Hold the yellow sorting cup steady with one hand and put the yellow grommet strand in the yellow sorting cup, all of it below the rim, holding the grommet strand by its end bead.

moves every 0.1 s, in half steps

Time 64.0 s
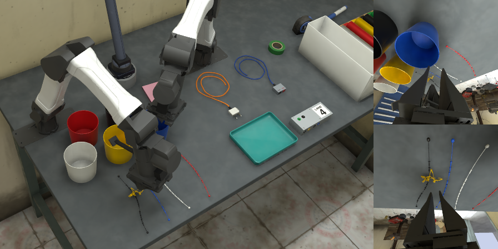C550 R500787428517598490554500584015 L509767471482592465592503460026

hold
hold
hold
hold
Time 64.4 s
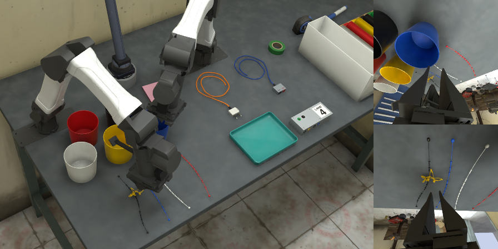C550 R500787428517598490554500584015 L509767471482592465592503460026

hold
hold
hold
hold
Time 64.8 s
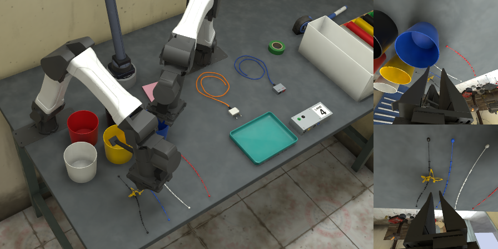C550 R500787428517598490554500584015 L509767471482592465592503460026

hold
hold
hold
hold
